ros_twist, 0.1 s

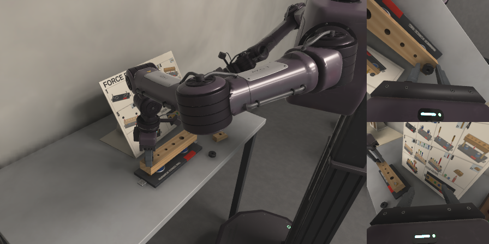R 439 -119 158, 67 47 -58, 57 -82 0, 70. L 487 262 87, 0 0 -100, -39 92 0, 40. Base. Camera 165 864 684, 28 -78 -55, -93 -37 5

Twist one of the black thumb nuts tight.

right_twist: {linear: {x: 0.000, y: 0.000, z: 0.000}, angular: {x: 0.00, y: 0.00, z: 0.00}}
right_gripper: {position: 0.070}
left_twist: {linear: {x: 0.000, y: 0.000, z: 0.000}, angular: {x: 0.00, y: 0.00, z: 0.00}}
left_gripper: {position: 0.000}
cmd_vel: {linear: {x: 0.000, y: 0.000}, angular: {z: 0.00}}
